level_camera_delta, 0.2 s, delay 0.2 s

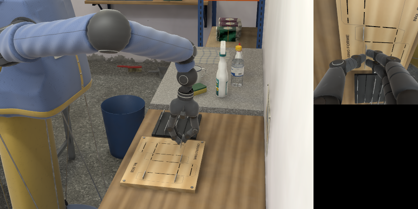R 67 860 1456, -8 100 3, -97 -8 21, 0, tips 0 -10 175, 15 8 177, -15 8 178. Base. Camera 936, -2 44 90, 100 4 0

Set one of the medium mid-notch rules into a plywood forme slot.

R477504396500500501500t500523487i500481491m500481490 B500500500
